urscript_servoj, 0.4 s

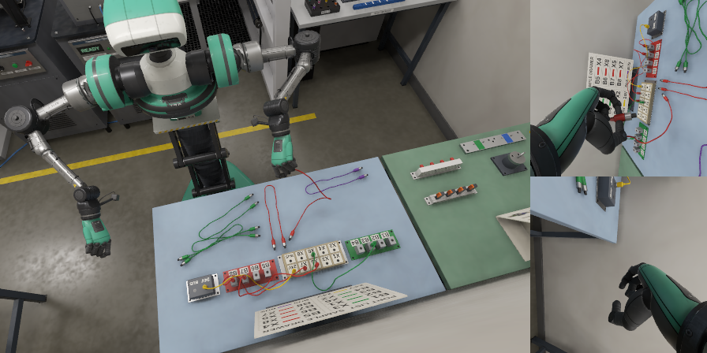R joints 43 82 -66 115 13 -40 19, 502 -398 1007, 44 -58 -68, 80 60 1, 14, tips 17 27 107, 17 67 108, 7 43 75, -10 40 66, -22 39 59. L joints 44 93 -36 132 61 -59 2, 444 342 1174, 32 45 -83, -82 58 0, 2, tips 17 -34 106, 23 -57 108, 6 -45 63, -10 -43 56, -22 -42 50. Torso joints 381. Base. Camera 887 168 2021, -46 9 -88, 24 97 -3
servoj([0.7449, 1.4338, -1.1500, 2.0116, 0.2219, -0.6896, 0.3377]) # right
rq_move(218) # right
set_thumb([0.017, 0.027, 0.107]) # right
set_index([0.017, 0.067, 0.108]) # right
set_middle([0.007, 0.043, 0.075]) # right
set_ring([-0.010, 0.040, 0.066]) # right
set_little([-0.022, 0.039, 0.059]) # right
servoj([0.7629, 1.6179, -0.6217, 2.3001, 1.0689, -1.0333, 0.0424]) # left
rq_move(249) # left
set_thumb([0.017, -0.034, 0.106]) # left
set_index([0.023, -0.057, 0.108]) # left
set_middle([0.006, -0.045, 0.063]) # left
set_ring([-0.010, -0.043, 0.056]) # left
set_little([-0.022, -0.042, 0.050]) # left
set_torso([0.381])
set_base([0.000, 0.000, 0.0000])

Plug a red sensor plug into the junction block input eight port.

servoj([0.7454, 1.4330, -1.1499, 2.0114, 0.2227, -0.6904, 0.3367]) # right
set_thumb([0.017, 0.026, 0.107]) # right
set_middle([0.007, 0.043, 0.074]) # right
set_little([-0.021, 0.039, 0.059]) # right
servoj([0.8999, 1.6321, -0.4308, 2.2926, 1.3727, -1.1572, -0.2379]) # left
rq_move(254) # left
set_thumb([0.019, -0.045, 0.101]) # left
set_index([0.021, -0.045, 0.100]) # left
set_middle([0.006, -0.044, 0.063]) # left
set_ring([-0.010, -0.044, 0.055]) # left
set_little([-0.021, -0.041, 0.051]) # left
